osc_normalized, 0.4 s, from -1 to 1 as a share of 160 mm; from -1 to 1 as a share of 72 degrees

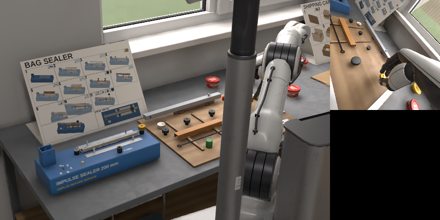R 647 -410 68, 1 0 -100, 75 67 0, 14, tips 21 48 176, 34 84 178, 8 83 178, -14 60 80, -31 59 72. Base. Camera -729 631 887, 80 -39 -47, -43 -90 1

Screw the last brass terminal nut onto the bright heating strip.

[-0.082, 0.505, 0.111, 0.001, 0.001, 0.174, 0.99, -0.004, 0.008, -0.001, 0.000, 0.000, 0.000, 0.000, 0.000, 0.000, 0.000, 0.000, 0.000, 0.000, 0.000, 0.000, 0.000, 0.000, 0.000]
